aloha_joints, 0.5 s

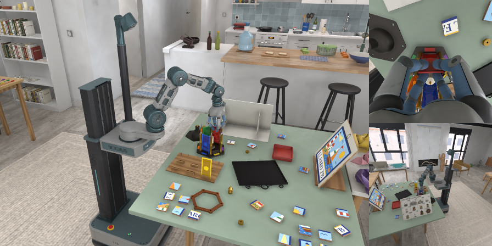R joints -5 -40 25 97 2 57 101, 522 301 938, 3 0 -100, 53 -85 1, 20, tips 0 -19 158, 20 0 157, 0 19 157, -20 0 157. Torso joints 587. Base. Camera 950 -1283 1801, -34 82 -45, 92 38 0
[-0.086, -0.702, 0.443, 1.685, 0.036, 0.992, 1.770, 0.12, 0.000, -0.019, 0.158, 0.020, 0.000, 0.157, 0.000, 0.019, 0.157, -0.020, 0.000, 0.157, 0.587, 0.000, 0.000, 0.000]

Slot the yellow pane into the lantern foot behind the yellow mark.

[-0.086, -0.701, 0.444, 1.684, 0.036, 0.993, 1.770, 0.21, 0.000, -0.027, 0.158, 0.026, 0.000, 0.157, 0.000, 0.027, 0.157, -0.025, 0.000, 0.157, 0.587, 0.000, 0.000, 0.000]
